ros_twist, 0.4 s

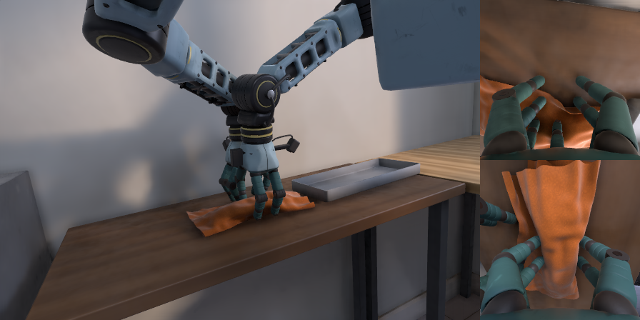R 429 39 24, 15 -3 -99, -98 15 -16, 49, tips 19 -33 131, 19 32 131, -19 32 131, -19 -33 131. L 517 10 16, 4 0 -100, -2 -100 0, 44, tips 19 30 131, 19 -30 131, -19 -30 131, -19 30 131. Base. Camera -17 326 216, 85 -49 -18, -51 -85 -11

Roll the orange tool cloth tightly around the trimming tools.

right_twist: {linear: {x: 0.000, y: 0.000, z: 0.000}, angular: {x: 0.00, y: 0.00, z: 0.00}}
right_gripper: {position: 0.048}
right_thumb: {thumb_x: 0.000, thumb_y: 0.000, thumb_z: 0.000}
right_index: {index_x: 0.000, index_y: 0.000, index_z: 0.000}
right_middle: {middle_x: 0.000, middle_y: 0.000, middle_z: 0.000}
right_ring: {ring_x: 0.000, ring_y: 0.003, ring_z: 0.000}
left_twist: {linear: {x: 0.009, y: 0.002, z: 0.039}, angular: {x: 0.00, y: 0.00, z: -0.04}}
left_gripper: {position: 0.044}
left_thumb: {thumb_x: 0.000, thumb_y: 0.000, thumb_z: 0.000}
left_index: {index_x: 0.000, index_y: 0.000, index_z: 0.000}
left_middle: {middle_x: 0.000, middle_y: 0.000, middle_z: 0.000}
left_ring: {ring_x: 0.000, ring_y: 0.000, ring_z: 0.000}
cmd_vel: {linear: {x: 0.000, y: 0.000}, angular: {z: 0.000}}
